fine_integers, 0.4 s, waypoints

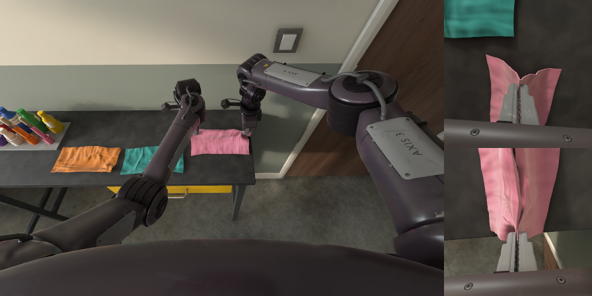R 605 -96 944, 0 0 -100, 100 1 0, 2. L 603 105 944, 0 0 -100, 100 1 0, 2. Base. Head 0 57. Camera 128 0 1569, 53 0 -85, 0 -100 0
60486,-9619,94425,-22092,-22312,-45,246,60297,10488,94414,22150,22270,13,228,0,0,0,-4,10016

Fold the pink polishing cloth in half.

62112,-9608,97733,-22100,-22299,-16,0,61843,10489,97721,22161,22275,0,0,-2,14,-3,9,10014
